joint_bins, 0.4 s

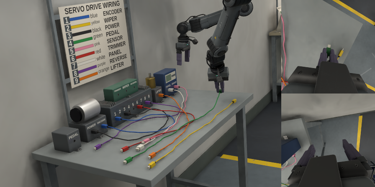R joints -39 4 -6 121 11 -76 13, 221 -238 957, 9 -2 -100, -29 -96 -1, 94. L joints -53 45 -30 109 -15 -25 -31, -31 186 891, -2 -42 -91, -100 3 0, 13. Torso joints 688. Base. Camera -197 2014 1411, 29 -92 -27, -96 -27 -11

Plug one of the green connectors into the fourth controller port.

128 128 128 128 128 128 128 255 131 125 152 149 116 116 179 0 128 128 128 128
